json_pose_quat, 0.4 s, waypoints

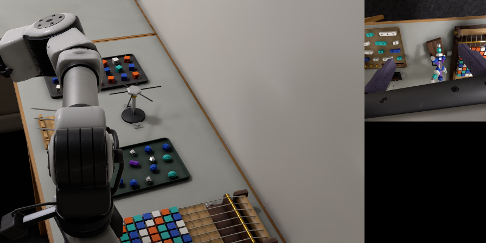R 451 -493 277, 0 0 -100, 0 100 0, 110. Base. Camera 296 -920 930, 43 64 -64, 86 -50 7
{"arm": {"position": [0.451, -0.493, 0.277], "rotation": [0.000, 0.000, -1.000, 0.001], "gripper": 0.110}, "base": [0.000, 0.000, 0.000]}

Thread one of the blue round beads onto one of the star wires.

{"arm": {"rotation": [0.000, 0.000, -1.000, 0.000]}, "base": [0.015, 0.043, -0.001]}
